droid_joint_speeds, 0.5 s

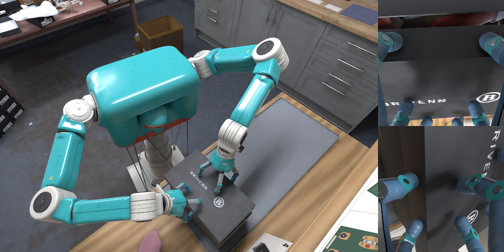R joints 73 47 -50 96 102 -69 3, 493 -60 176, 2 66 -75, 54 62 56, 56, tips 0 -38 123, 31 0 122, 0 31 122, -39 0 123. L joints 123 47 -108 101 -59 50 119, 471 61 182, 14 -26 -95, 61 78 -13, 101, tips 0 57 123, 57 0 123, 0 -57 124, -56 0 123. Torso joints 371. Base. Camera 700 -189 925, -52 30 -80, 50 86 0

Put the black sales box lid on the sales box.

[-0.02, 0.00, 0.00, 0.00, 0.00, 0.01, -0.02, 0.53, 0.000, -0.002, 0.000, 0.004, 0.000, 0.000, 0.000, 0.004, -0.001, -0.003, 0.000, 0.000, -0.01, -0.02, 0.00, -0.01, -0.01, -0.01, 0.01, 0.32, 0.000, -0.002, 0.001, 0.000, 0.000, 0.000, 0.000, 0.000, 0.000, 0.000, 0.000, 0.000, 0.000, 0.000, 0.000, 0.000]
